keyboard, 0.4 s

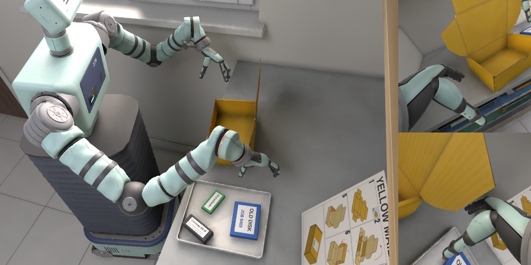R 95 853 558, 0 100 0, 100 0 4, 81, tips 12 -10 103, 18 89 104, 4 90 106. L -22 839 990, -12 90 -41, -96 0 28, 81, tips 13 10 103, 18 -89 104, 4 -90 105. Base. Camera 952, -7 76 65, 100 9 0

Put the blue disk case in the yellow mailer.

R> d1 f1 w1 L> d1 w1 B 22 16 -9.4
